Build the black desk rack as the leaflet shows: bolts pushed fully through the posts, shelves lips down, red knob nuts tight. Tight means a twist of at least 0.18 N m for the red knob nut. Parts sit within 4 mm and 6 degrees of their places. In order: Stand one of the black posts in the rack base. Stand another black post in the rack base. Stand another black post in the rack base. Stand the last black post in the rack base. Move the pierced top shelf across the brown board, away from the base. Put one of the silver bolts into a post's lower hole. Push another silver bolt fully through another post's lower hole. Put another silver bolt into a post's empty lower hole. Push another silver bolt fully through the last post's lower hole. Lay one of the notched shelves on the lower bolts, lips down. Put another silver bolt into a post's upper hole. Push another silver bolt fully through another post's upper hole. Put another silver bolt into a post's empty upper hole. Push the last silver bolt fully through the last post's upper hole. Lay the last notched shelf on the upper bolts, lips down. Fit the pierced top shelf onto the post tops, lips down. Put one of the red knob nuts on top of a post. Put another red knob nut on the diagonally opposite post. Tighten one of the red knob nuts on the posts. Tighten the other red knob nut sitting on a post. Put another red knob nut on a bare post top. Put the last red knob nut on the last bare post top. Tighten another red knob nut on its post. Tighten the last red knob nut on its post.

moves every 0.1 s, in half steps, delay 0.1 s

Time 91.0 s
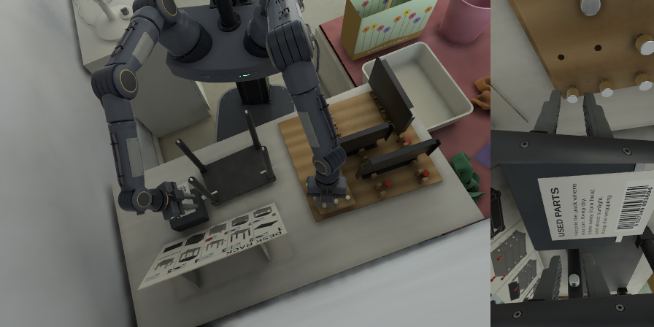C568 R416747310542589516464500593026e387659371 L523758305498594466600500492026e502643372

L499498504500500500474
hold
L499498502
hold
hold
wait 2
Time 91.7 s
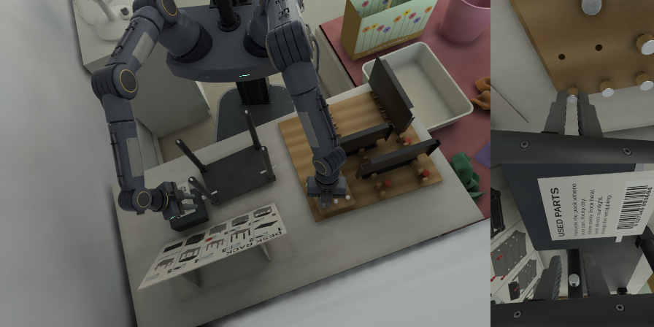C568 R416747310542589516464500593026e387659371 L523758305498594466600500492012e502643372

hold
R502472518498498499497 L501482503
R506446532496496501500 L499464502
R508416548493494502500 L499442504500502500500
R511404557493492502500 L495430507502504501500
R516396563493492502500 L490420516504510501500e482454527
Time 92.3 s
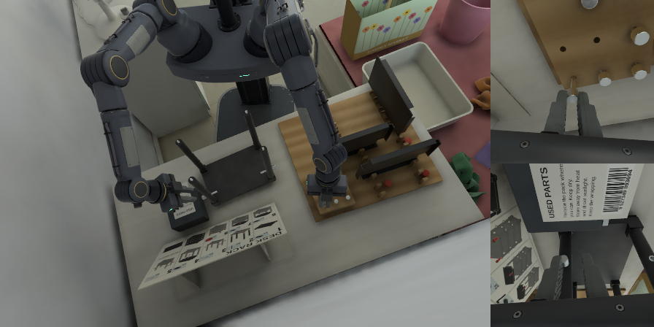C568 R418738316541590515461503592023e385647376 L522752305498594466600500492012e501639374

R523396568491490501500 L480414525506518500500
R528398570486490503500 L468412542509528499500
R532400571483490505500 L459410555511534498500
R538404573481490506500 L450414567512538496500
R540408574476488506500 L445422572512538496500
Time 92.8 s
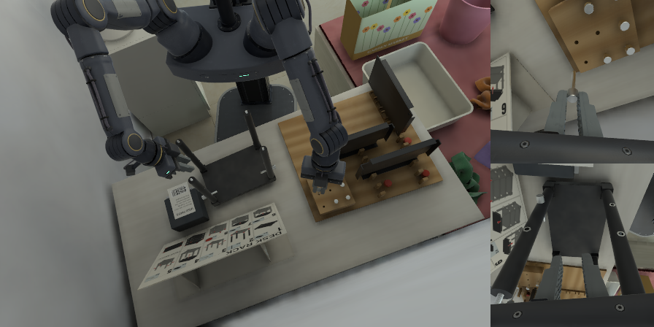C568 R424712332538592508454512588023e384619395 L517730313492596473596500473012e497623385

R540412578471488511500 L441426577514538497500
R538418584466486513500 L439428580515536495500e474450567
R532428588460484516500 L436430579513536494500e471454568
R526438588455482518500 L431432575511538493500
R518452581453480524500 L428434570509538493500
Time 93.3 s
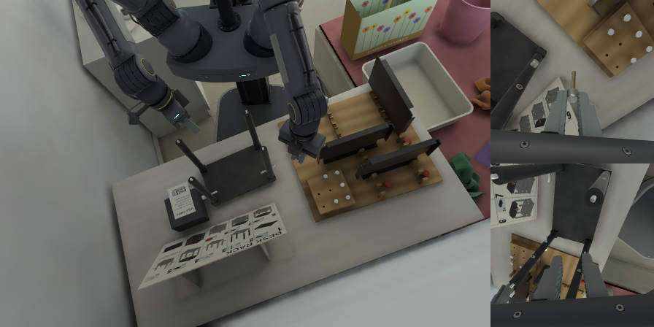C568 R433690353529595485442530576023e382602424 L502711332489599487583501444012e492609403

R514466575452480527500 L423436566510538491500
R514482560455484526500 L420440558508536490500
R521492548456484527500 L413440552505536491500
R532500530458486528500 L413444547503536491500e479484552
R543504517458490528500 L418448539501532490500
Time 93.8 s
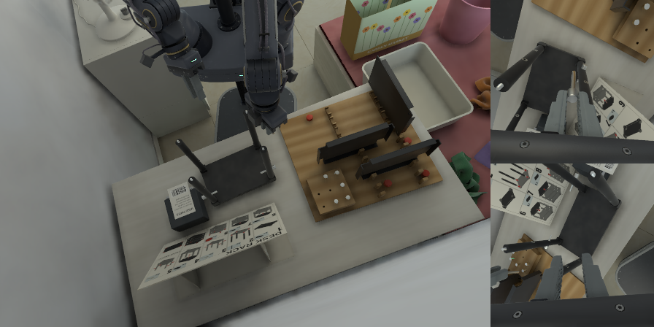C568 R438683370514586451423541550023e377598445 L481695348495600496559500420012e488600421

R562508505455490526500 L427456531499528491500
R576512495453490526500 L444466525498522493500
R591518484448490526500e656502473 L469480516
R592518475450492522500e671518480 L491494507500504500500
R583518475453492517500
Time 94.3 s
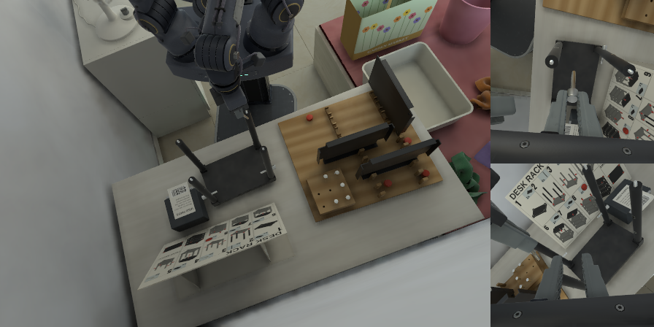C568 R454686370501561421410536526023e401596439 L465685356501600496540496409012e484599429

R566516477461492514500
R534508487478494507500 L497498501
hold
hold
hold
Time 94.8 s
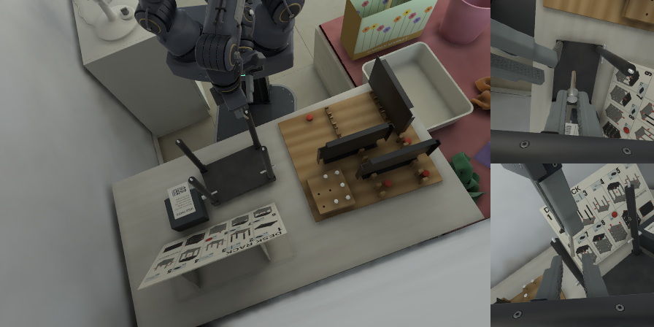C568 R469689365501538407406531512023e427602437 L465685356501600496540496408012e484599428

hold
hold
R497500501
hold
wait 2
R497500486497500501500
